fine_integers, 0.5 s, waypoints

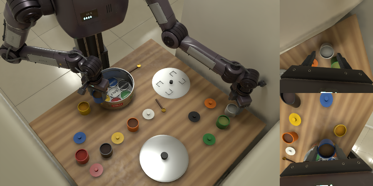R 230 -90 987, -1 -1 -100, -79 -62 1, 55. L 548 460 930, 0 0 -100, 95 -30 0, 72. Base. Camera 907 -238 2016, -48 26 -84, 47 88 0
22991,-9005,98679,28181,-13684,-22,5508,54767,45969,92978,25309,18592,-57,7200,0,0,0

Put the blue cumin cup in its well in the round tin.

11429,2089,98223,30102,-8890,-65,4535,54771,45999,92938,25312,18594,-57,7200,-2,-3,-1
